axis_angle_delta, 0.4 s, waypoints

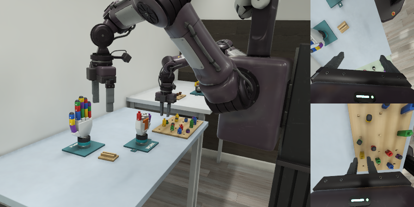R 551 -280 81, 0 0 -100, -99 -13 0, 27. L 444 310 270, 0 0 -100, -91 41 0, 110. Base. Camera -105 860 466, 52 -82 -24, -84 -54 5

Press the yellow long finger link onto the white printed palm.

right position: 0.0 0.1 -0.9
left position: 0.0 0.0 0.0; rotation: -0.75 0.66 -0.02 0.1
base: 0.0 0.0 0.0
